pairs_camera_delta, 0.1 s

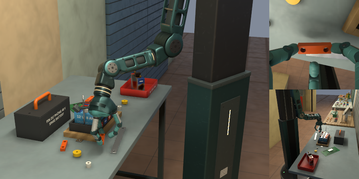R -101 169 1297, 12 93 34, 51 -35 78, 48, tips 0 -41 152, 37 21 152, -12 7 145. Base. Camera 1450, 0 -94 -35

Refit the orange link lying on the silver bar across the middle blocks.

position x=-3 y=-48 z=+23 rotation rx=+0.0 ry=+3.9 rz=+1.1 grip=-15 thumb thumb_x=+0 thumb_y=+22 thumb_z=-6 index index_x=-28 index_y=-16 index_z=-10 middle middle_x=+1 middle_y=+0 middle_z=+0 | base forward=+0 left=+0 turn_left=+0.0
